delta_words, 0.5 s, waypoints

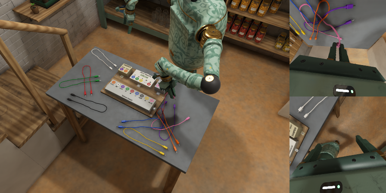R -130 997 1347, -20 98 -6, -32 -1 95, 110. L 171 1034 747, 33 89 -33, 70 0 71, 11. Base. Camera 1195, 0 81 58, 100 0 0

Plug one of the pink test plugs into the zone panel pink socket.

R right 0 L left 65 up 2 away 21 tipaway 24 cw 29 tipleft 14 close 11 B500500500
